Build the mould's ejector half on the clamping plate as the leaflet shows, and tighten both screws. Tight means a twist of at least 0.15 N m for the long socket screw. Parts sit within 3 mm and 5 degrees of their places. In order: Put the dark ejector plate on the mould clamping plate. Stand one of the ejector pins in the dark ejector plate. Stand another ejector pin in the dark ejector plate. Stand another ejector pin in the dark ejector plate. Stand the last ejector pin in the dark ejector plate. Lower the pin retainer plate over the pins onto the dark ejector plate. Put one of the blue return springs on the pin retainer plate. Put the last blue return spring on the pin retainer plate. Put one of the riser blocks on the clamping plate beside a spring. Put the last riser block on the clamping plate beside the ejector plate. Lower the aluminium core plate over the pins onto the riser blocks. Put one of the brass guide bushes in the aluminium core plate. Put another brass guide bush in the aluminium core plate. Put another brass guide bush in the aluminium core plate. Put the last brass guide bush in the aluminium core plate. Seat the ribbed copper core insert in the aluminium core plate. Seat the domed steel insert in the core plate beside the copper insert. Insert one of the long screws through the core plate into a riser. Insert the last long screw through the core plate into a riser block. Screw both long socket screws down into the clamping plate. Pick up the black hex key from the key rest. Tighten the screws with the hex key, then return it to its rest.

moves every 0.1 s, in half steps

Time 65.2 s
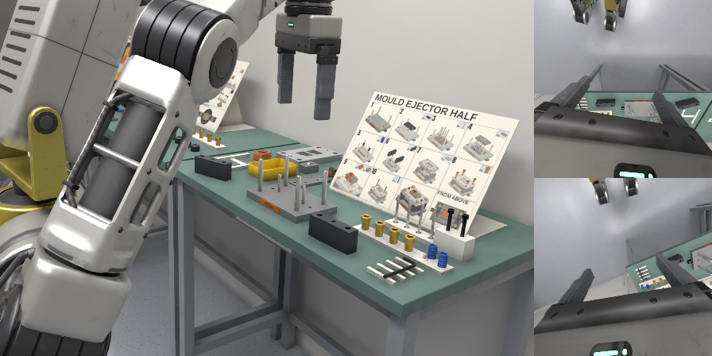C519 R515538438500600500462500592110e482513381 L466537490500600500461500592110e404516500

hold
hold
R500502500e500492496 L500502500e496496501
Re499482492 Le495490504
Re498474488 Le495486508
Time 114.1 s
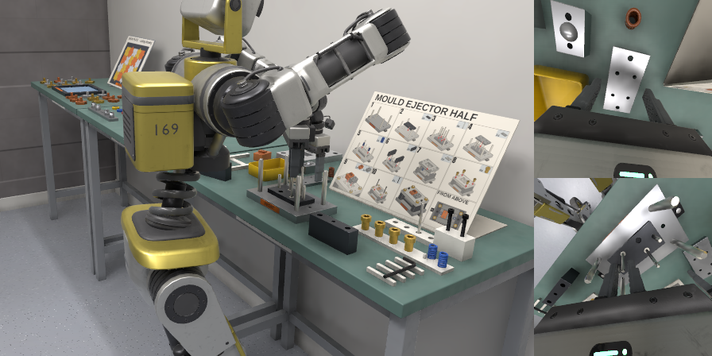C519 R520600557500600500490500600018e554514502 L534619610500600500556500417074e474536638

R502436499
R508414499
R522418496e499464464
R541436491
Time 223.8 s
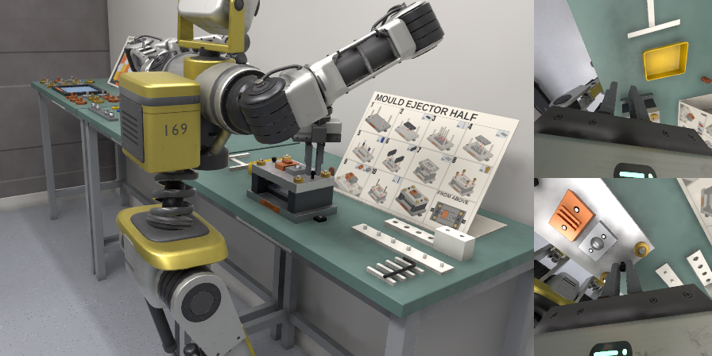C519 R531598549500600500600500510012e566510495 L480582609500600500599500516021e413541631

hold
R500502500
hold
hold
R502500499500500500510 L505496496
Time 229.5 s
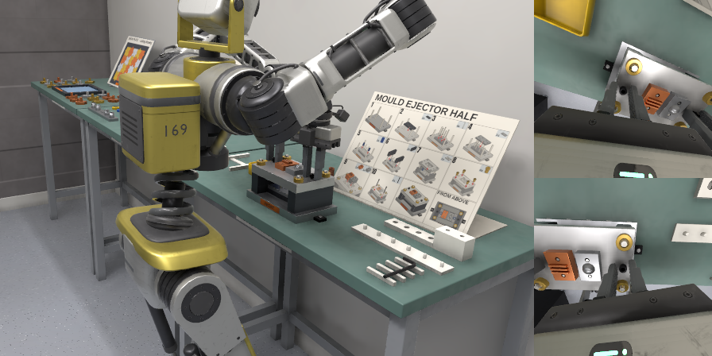C519 R531600549500600500584500446021e563506496 L508600580500600500577500437021e465522633

R502500499502384499500 L500500500500384500500e499488498
R500500500500384500500 L500500500500384500500
R500500500500400500486 L500500500500400500486
R500500500500480500500 L500500500500480500500
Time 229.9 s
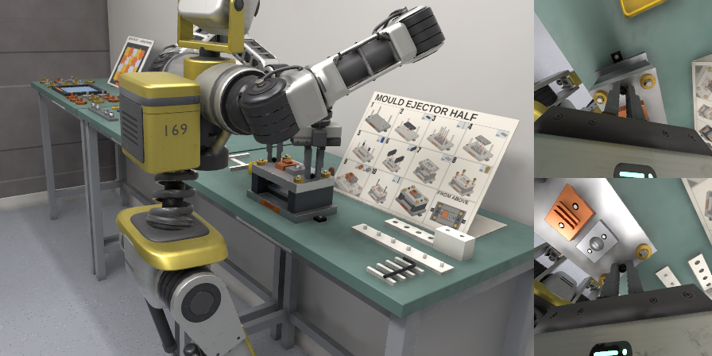C519 R531600548500600500599500516013e567512495 L508600580500600500600500505012e465521633

R500500500500566500500e487480505 L500500500500566500500e500500500
R500500500500608500500 L500500500500608500500
R500500500500616500500 L500500500500616500500
R500500500500618500500 L500498500500616500500
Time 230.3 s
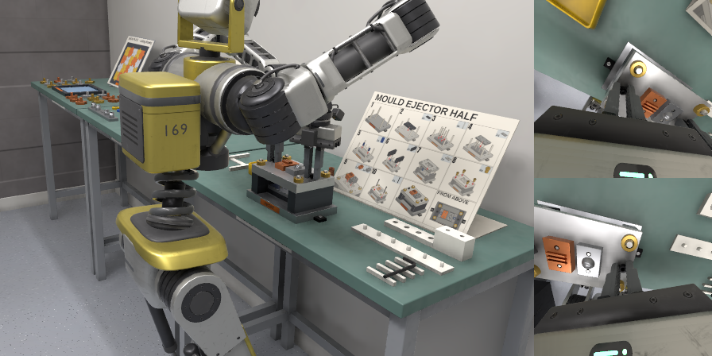C519 R531600548500600500582501442013e564508496 L509600580500600500575500434012e465522633

R500500500500618500500e474466510 L500498500500616500500e498504501
R500500500500616500500 L500498500500616500500
R500500500500616500500 L500498500502616499500
R500500500498616501500 L498498501500616500500e497506503
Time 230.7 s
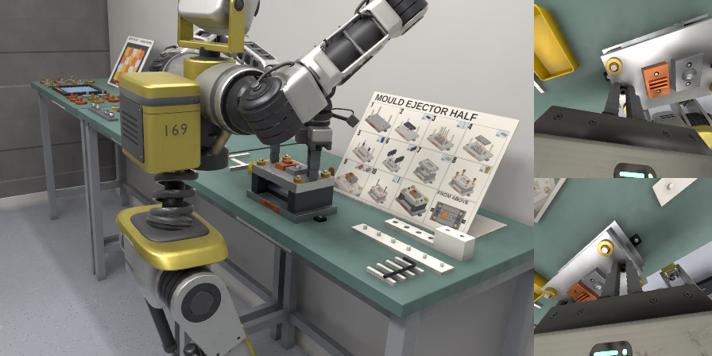C519 R531600548500600500509500400013e558501498 L509600580500600500499500400012e465524634

R500500500500600500510 L498498501500602500510
R500500500500520500509 L498498501500522500509
R500500500500434500500 L500498500500434500500e499492498
R502500499500392500500 L502500499500390500500
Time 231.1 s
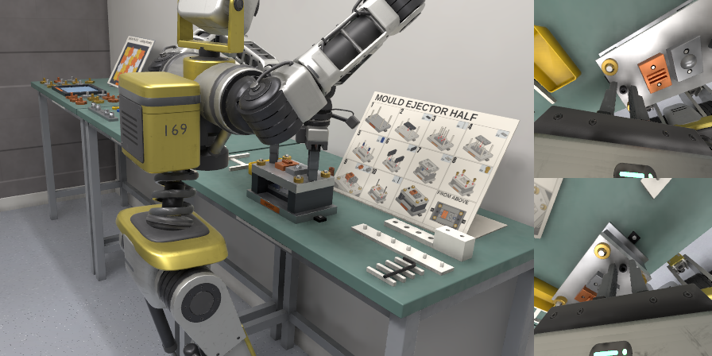C519 R531600549499600500513500401022e557500498 L508599580500600500502500400021e465524634

R502500499499384498500e527528492 L502500499500384500500
R500500500499382498500 L498500501500384500500
R498500501500384500500 L498502501500384500500e502488495
R500500500500384500500 L500502500498384501500
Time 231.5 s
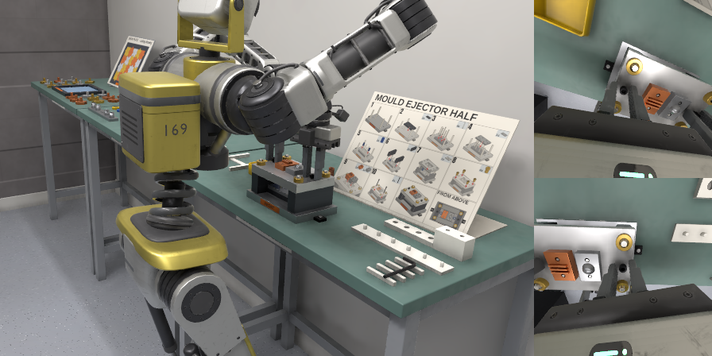C519 R531600548500600500584500445022e563507496 L508600580500600500577500436021e465522633

R500500500500384500500 L502500499498384501500
R500500500500384500500e515524494 L500500500500382500500
R501500502500400500486 L500500500501398502486
R500500500500480500500 L500500500500480500500e501494497
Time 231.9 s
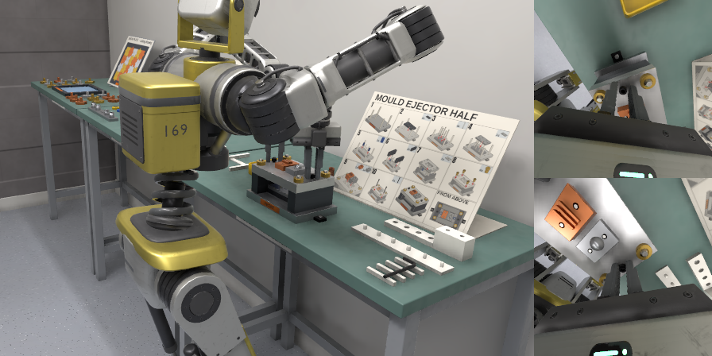C519 R531600548500600500599500516013e567512495 L508600580500600500600500506012e465521633

R500500500500566500500 L500500500500566500500
R500500500500608500500 L500500500500608500500
R500500500500616500500e481470505 L500500500500616500500e499508503
R500500500500616500500 L500500500500618500500
